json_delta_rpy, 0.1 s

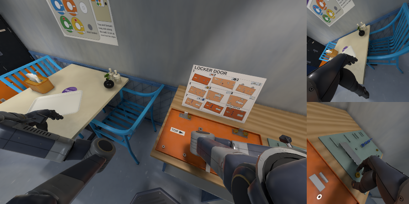R 107 -613 73, 0 0 -100, -27 -96 0, 20, tips 15 22 124, 15 71 126, 6 44 75, -10 40 66, -22 39 60. L 448 350 223, 0 0 -100, -100 0 0, 96, tips 15 12 123, 21 -106 124, 4 -106 125, -13 -107 122, -28 -104 102. Base. Camera 111 -17 667, 67 -13 -73, -19 -98 0

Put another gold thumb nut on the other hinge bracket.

{"right": {"position": {"x": -10.4, "y": -7.1, "z": -9.1}}}
